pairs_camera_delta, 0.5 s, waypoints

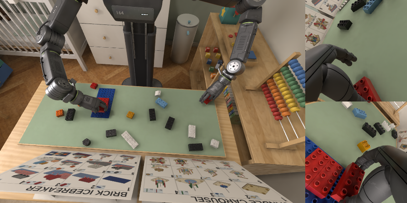R -279 34 709, -3 51 86, 100 5 0, 57, tips 12 5 105, 20 75 105, 5 75 105, -8 35 47, -18 35 43. L 307 -28 784, -3 52 86, 78 -53 35, 81, tips 13 11 103, 20 -89 104, 6 -89 105, -9 -34 55, -19 -34 49. Base. Camera 700, 3 -51 -86

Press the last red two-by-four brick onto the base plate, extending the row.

R: position x=+0 y=+0 z=+1 grip=-15 thumb thumb_x=+4 thumb_y=+44 thumb_z=-12 index index_x=-2 index_y=-23 index_z=-3 middle middle_x=-1 middle_y=-23 middle_z=-5 ring ring_x=+0 ring_y=+0 ring_z=+0 little little_x=+1 little_y=-1 little_z=+1 | L: position x=+24 y=-1 z=+3 rotation rx=+0.1 ry=-0.3 rz=-0.5 thumb thumb_x=+0 thumb_y=+0 thumb_z=+0 index index_x=+0 index_y=+0 index_z=+0 middle middle_x=+0 middle_y=+0 middle_z=+0 ring ring_x=+0 ring_y=+0 ring_z=-1 little little_x=+0 little_y=+0 little_z=-1 | base forward=+0 left=+0 turn_left=+0.0
